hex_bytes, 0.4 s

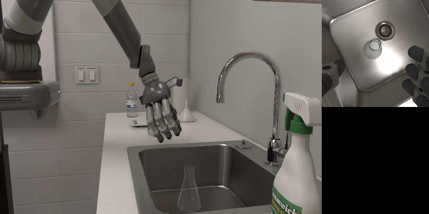R 39 219 893, 40 89 -20, -32 -6 -94, 96, tips 0 -61 176, 30 58 178, 0 59 178, -30 58 178. Camera 1229, 0 16 99, 100 0 0

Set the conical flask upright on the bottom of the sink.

done
